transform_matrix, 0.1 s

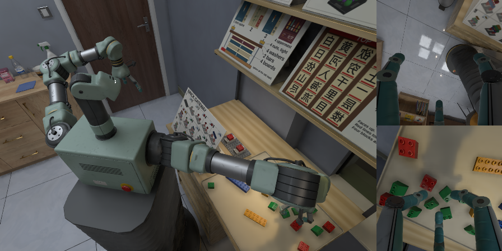R 56 -687 64, 0 1 -100, 72 69 1, 53, tips 0 -35 147, 30 17 146, -30 17 147. L 482 180 337, 0 0 -100, 0 -100 0, 142, tips 0 82 147, 71 -41 147, -71 -41 147. Base. Camera -359 -390 944, 69 20 -70, 20 -98 -8
right matrix: -0.692 0.722 0.004 0.056 0.722 0.692 0.008 -0.687 0.003 0.009 -1.000 0.064; gripper: 0.053; thumb: 0.000 -0.035 0.147; index: 0.030 0.017 0.146; middle: -0.030 0.017 0.147
left matrix: 1.000 0.000 -0.002 0.482 0.000 -1.000 0.001 0.180 -0.002 -0.001 -1.000 0.337; gripper: 0.142; thumb: 0.000 0.082 0.147; index: 0.071 -0.041 0.147; middle: -0.071 -0.041 0.147
base: 0.000 0.000 0.000

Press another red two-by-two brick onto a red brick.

right matrix: -0.698 0.717 0.000 0.022 0.717 0.698 0.004 -0.709 0.003 0.002 -1.000 0.056; thumb: 0.000 -0.035 0.146; index: 0.030 0.018 0.146; middle: -0.031 0.017 0.147
left matrix: 1.000 0.000 -0.001 0.483 0.000 -1.000 0.000 0.180 -0.001 0.000 -1.000 0.337
